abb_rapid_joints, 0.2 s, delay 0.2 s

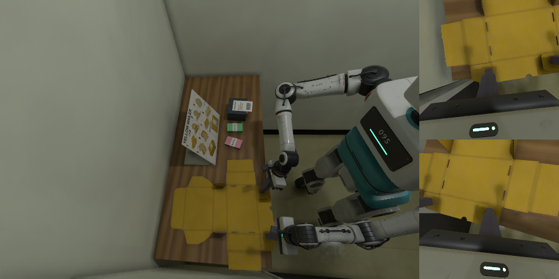R joints 71 22 -97 98 -132 66 -86, 496 -5 22, 38 18 -91, -9 -97 -23, 0. L joints 20 3 -4 102 10 -102 -3, 523 199 32, 32 -11 -94, -19 -98 5, 0. Torso joints 392. Base. Camera 686 261 1061, 2 -51 -86, -98 15 -11
T_ROB_R: MoveAbsJ [70.8,21.5,-96.6,98.4,-131.8,66.2,-86.0], vmax, fine, tool0;
T_ROB_R: g_MoveTo 0.0;
T_ROB_L: MoveAbsJ [20.4,2.6,-4.4,101.6,9.5,-102.3,-3.2], vmax, fine, tool0;
T_ROB_L: g_MoveTo 0.0;
Set_torso [392.5];
Set_base [0.0,0.0,0.0];

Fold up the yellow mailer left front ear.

T_ROB_R: MoveAbsJ [70.1,21.2,-97.1,97.2,-131.7,65.3,-86.4], vmax, fine, tool0;
T_ROB_L: MoveAbsJ [22.0,7.3,-4.5,99.0,5.0,-100.1,-4.3], vmax, fine, tool0;
T_ROB_L: g_MoveTo 0.1;
Set_torso [391.6];
Set_base [0.1,0.0,0.0];
